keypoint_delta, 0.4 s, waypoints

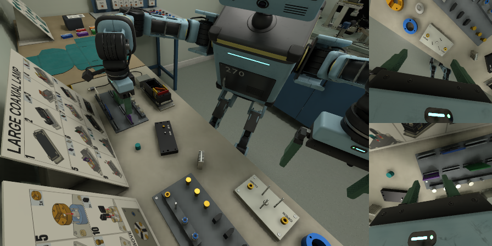R -189 417 499, -1 100 0, -58 0 82, 57. L 274 300 177, 0 100 0, -85 0 52, 110. Base. Camera 1349, 4 70 71, 100 -6 0

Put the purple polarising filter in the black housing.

R501530500497500505502500498 L500500500 B500500500
